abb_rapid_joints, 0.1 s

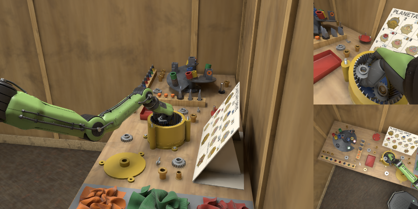R joints 47 17 53 -61 51, 738 -358 86, 30 23 -93, 61 -79 0, 30, tips 15 16 124, 16 77 125, 6 45 62, -10 43 56. Torso joints 670. Base. Camera -392 -939 782, 79 43 -44, 47 -88 -2
MoveAbsJ [47.3,17.3,52.8,-60.7,51.5], vmax, fine, tool0;
g_MoveTo 30.3;
Set_thumb [14.7,15.7,124.2];
Set_index [15.7,76.9,125.2];
Set_middle [6.3,45.0,62.4];
Set_ring [-10.2,43.3,55.6];
Set_torso [670.5];
Set_base [0.0,0.0,0.0];

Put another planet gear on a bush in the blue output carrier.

MoveAbsJ [47.5,17.4,51.7,-59.8,51.6], vmax, fine, tool0;
g_MoveTo 15.4;
Set_thumb [19.8,41.7,118.3];
Set_index [18.3,52.3,119.2];
Set_middle [6.3,45.1,62.3];
